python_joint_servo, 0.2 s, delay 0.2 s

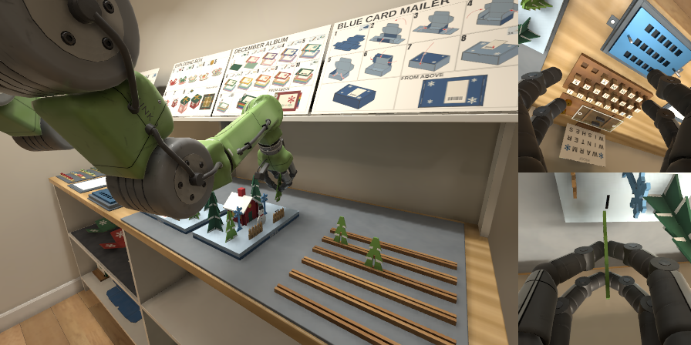R joints -13 5 16 87 156 88 73, 611 -64 116, 53 16 -83, -12 99 11, 0, tips 18 -4 145, 18 7 145, -18 4 146, -18 -5 145. L joints 39 -10 53 86 70 -159 -27, 412 466 235, 16 13 -98, -53 85 2, 85, tips 18 50 147, 18 -51 146, -18 -51 146, -18 51 146. Torso joints 795. Base. Camera 36 -446 348, 75 61 -27, 62 -78 -5
right.servo_j([-0.231, 0.079, 0.275, 1.523, 2.724, 1.535, 1.268])
right.gripper.move(0.000)
right.move_thumb(0.018, -0.004, 0.145)
right.move_index(0.018, 0.007, 0.145)
right.move_middle(-0.018, 0.004, 0.146)
right.move_ring(-0.018, -0.005, 0.145)
left.servo_j([0.682, -0.176, 0.928, 1.499, 1.220, -2.775, -0.480])
left.gripper.move(0.085)
left.move_thumb(0.018, 0.050, 0.147)
left.move_index(0.018, -0.051, 0.146)
left.move_middle(-0.018, -0.051, 0.146)
left.move_ring(-0.018, 0.051, 0.146)
torso.move(0.795)
base.move(0.000, 0.000, 0.000)

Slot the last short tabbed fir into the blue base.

right.servo_j([-0.282, 0.087, 0.216, 1.482, 2.691, 1.379, 1.515])
right.move_thumb(0.018, 0.025, 0.125)
right.move_index(0.018, -0.034, 0.113)
right.move_middle(-0.018, -0.037, 0.111)
right.move_ring(-0.018, 0.037, 0.111)
